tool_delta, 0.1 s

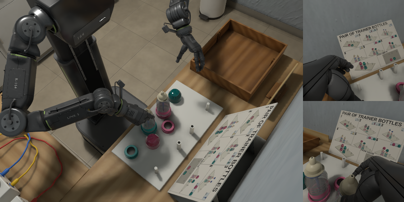R -79 923 510, 31 86 41, 81 -1 -59, 31, tips 13 10 104, 12 69 106, 5 37 58, -8 34 52, -18 33 47. L 91 854 687, -18 87 -45, -79 14 60, 81, tips 12 10 103, 18 -89 104, 3 -89 105, -11 -90 102, -23 -86 87. Base. Camera 1074, -5 85 52, 100 6 0

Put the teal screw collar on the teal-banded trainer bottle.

R500500499500500500501t500500500i500501500m500500503r500500502l500500502 L501500501t500497501i500503500m500501500r500501500l500501500 B500500500
